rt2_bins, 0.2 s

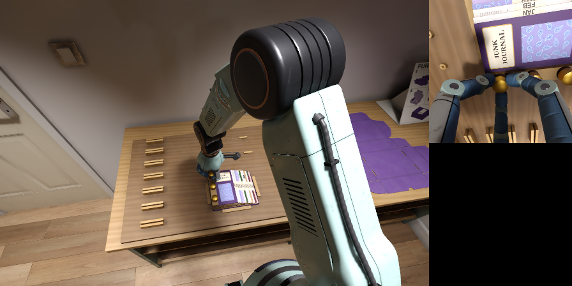R 427 154 87, 0 0 -100, -80 61 0, 18, tips 0 -17 147, 14 8 146, -14 10 146. Base. Head -9 52. Camera 43 199 765, 61 -9 -78, -15 -99 0

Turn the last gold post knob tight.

0 128 128 128 127 128 43 252 128 130 127 125 126 126 132 126 125 128 128 128 128 128
